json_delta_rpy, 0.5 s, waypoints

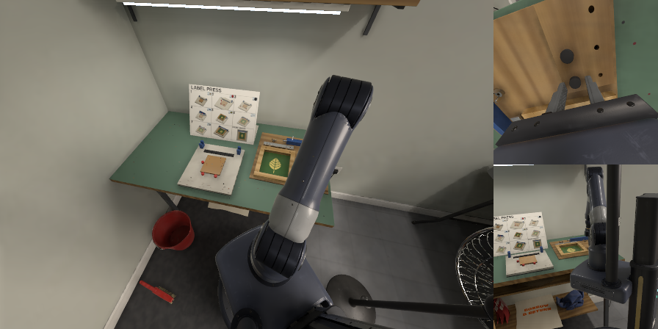R 328 -362 40, 0 -1 -100, -79 62 0, 38. Base. Camera 9 119 729, 56 -27 -79, -44 -90 0

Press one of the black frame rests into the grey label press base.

{"arm": {"position": {"x": -0.3, "y": -0.7, "z": -6.3}, "rotation": {"roll": -0.1, "pitch": -0.5, "yaw": 0.1}, "grip": 0.00}, "base": {"forward": 0.1, "left": -0.3, "turn_left": 0.0}}
